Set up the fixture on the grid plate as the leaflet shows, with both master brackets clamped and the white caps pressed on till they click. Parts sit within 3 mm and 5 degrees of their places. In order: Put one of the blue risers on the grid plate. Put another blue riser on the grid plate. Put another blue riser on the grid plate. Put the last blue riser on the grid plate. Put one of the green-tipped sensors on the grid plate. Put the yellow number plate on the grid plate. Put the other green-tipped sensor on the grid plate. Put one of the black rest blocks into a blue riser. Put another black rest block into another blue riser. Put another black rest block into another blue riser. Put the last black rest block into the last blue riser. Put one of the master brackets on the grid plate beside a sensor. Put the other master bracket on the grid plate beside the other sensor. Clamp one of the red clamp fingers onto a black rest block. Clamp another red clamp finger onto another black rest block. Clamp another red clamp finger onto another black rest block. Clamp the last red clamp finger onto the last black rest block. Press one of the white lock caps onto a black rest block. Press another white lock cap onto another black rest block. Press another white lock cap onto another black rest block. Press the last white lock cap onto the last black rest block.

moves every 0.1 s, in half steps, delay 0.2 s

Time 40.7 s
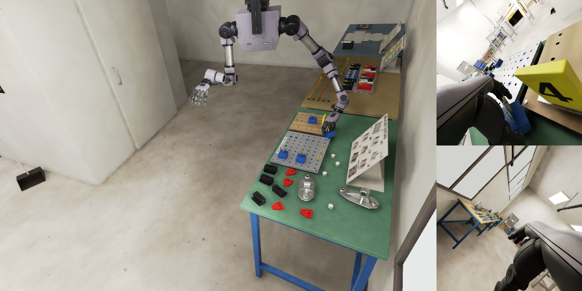C536 R443686619468584456471447420096t515488623i526605624m505606625r484606622l460602603e496694725 L662780633498597477589512543070t515496624i524411626m505411625r489460566l473462559e662672696

hold
hold
Lt500498500i500501500m500502500
Lt500495500i500505500m500505500
Lt500492500i499508500m500508500
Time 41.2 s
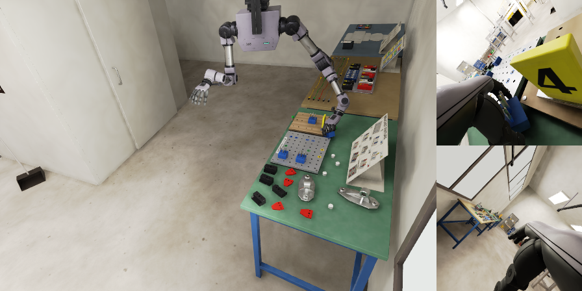C536 R443686619468584456471447420096t515488623i526605624m505606625r484606622l460602603e496694725 L662782631498597477590512543069t515496624i524411626m505411625r489460566l473462559e659675691

Lt500490500i499510500m500510500
Lt500490500i499510500m500505500
Lt500501500i500500499m500501500
Lt501488498i500505499m500506498r500500499l500500499
Lt502473495i499512498m500513496r500500497l500500497
Lt503463490i499518497m500518495
L500500500i499518497r500500497l500500498
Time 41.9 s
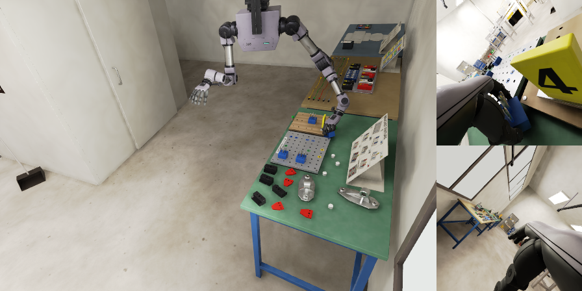C536 R443686619468584456471447420096t515488623i526605624m505606625r484606622l460602603e496694725 L662782631498597477590512543053t515487624i524420625m505420625r489460566l473462559e659675692

Lt503463490i498520497m500520495r500500497l500500498
Ll500500498
Lr500500497l500500498
L500498500
L502480499t503465491i499518497m500518495r500499497l500499498
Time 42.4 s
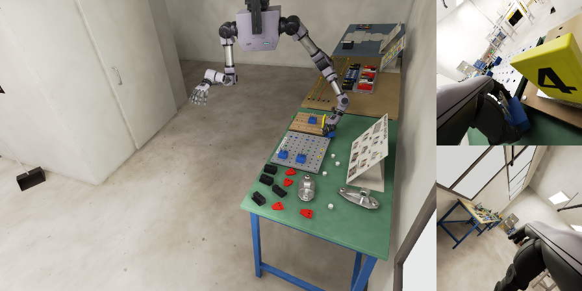C536 R443686619468584456471447420096t515488623i526605624m505606625r484606622l460602603e496694725 L662783631498597477589512543050t515486624i523421625m505421625r489460561l473462555e659675691

L498460500500502500500t503466491l500499498
L485450502504512501500t503468492i499516497m500516495r500499498l500499498
L467452502510522502500t503469493m500516496r500499499
L447462499514530501500t503470493i499515497m500515496r500499499l500499499
L434476502516534502500r500498499
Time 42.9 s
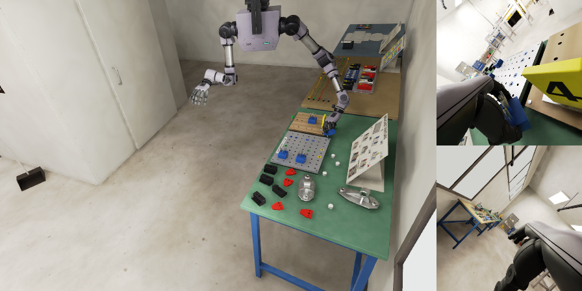C536 R443686619468584456471447420096t515488623i526605624m505606625r484606622l460602603e496694725 L661776632497598478591512540050t515486624i523421625m505421625r488459557l473461552e665671698

L423484504516534500500t503471493l500499499
L421490503516534500500i499515498
L423494502517534498500
L421494501516534496500t503469493m500516496
L421496503516534496500
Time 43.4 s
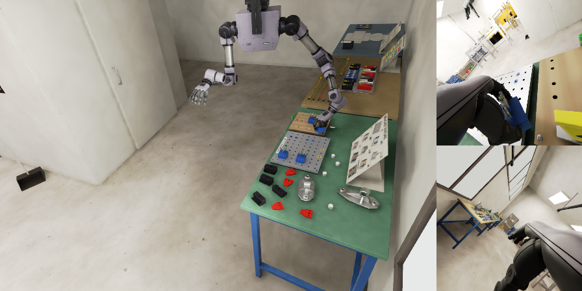C536 R443686619468584456471447420096t515488623i526605624m505606625r484606622l460602603e496694725 L643770633493600494599508513050t515486624i523421625m505421625r488457556l472460551e662673698

L421498503516534496500
L419500503516534494500
L419500503516534494500
L417502504516534494500
L423504504515534491500
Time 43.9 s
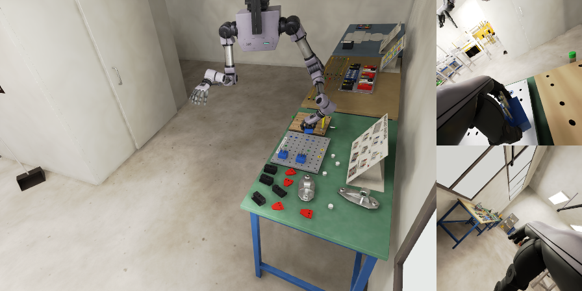C536 R443686619468584456471447420096t515488623i526605624m505606625r484606622l460602603e496694725 L622770635498600510598504482050t515486624i523421625m505421625r488457556l472460551e644684692

L431506504513530491500
L439508504510526492500
L454510503508520494500
L468510503505516495500
L484506500
